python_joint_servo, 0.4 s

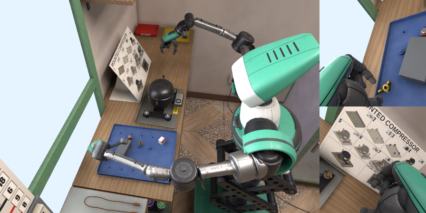R joints 99 93 -66 102 89 -75 9, 486 -477 1039, -1 0 -100, 100 0 -1, 30, tips 15 16 125, 15 78 125, 6 44 74, -10 40 66, -21 39 59. L joints 93 22 -82 39 107 -58 -45, 718 144 855, 1 0 -100, -59 81 -1, 13, tips 15 -27 124, 16 -67 125, 6 -43 75, -10 -40 66, -22 -39 60. Torso joints 190. Base. Camera 374 719 1848, 9 -68 -73, -99 -14 0
right.servo_j([1.722, 1.623, -1.151, 1.774, 1.554, -1.310, 0.161])
right.gripper.move(0.030)
right.move_thumb(0.015, 0.016, 0.125)
right.move_index(0.015, 0.078, 0.125)
right.move_middle(0.006, 0.044, 0.074)
right.move_ring(-0.010, 0.040, 0.066)
right.move_little(-0.021, 0.039, 0.059)
left.servo_j([1.630, 0.387, -1.437, 0.686, 1.865, -1.021, -0.783])
left.gripper.move(0.013)
left.move_thumb(0.015, -0.027, 0.124)
left.move_index(0.016, -0.067, 0.125)
left.move_middle(0.006, -0.043, 0.075)
left.move_ring(-0.010, -0.040, 0.066)
left.move_little(-0.022, -0.039, 0.060)
torso.move(0.190)
base.move(0.000, 0.000, 0.000)

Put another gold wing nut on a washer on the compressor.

right.servo_j([1.722, 1.623, -1.151, 1.775, 1.554, -1.310, 0.162])
right.gripper.move(0.031)
right.move_thumb(0.015, 0.015, 0.125)
left.servo_j([1.580, 0.374, -1.438, 0.694, 1.840, -0.974, -0.779])
left.move_index(0.015, -0.067, 0.125)
left.move_ring(-0.010, -0.040, 0.067)
left.move_little(-0.021, -0.039, 0.060)
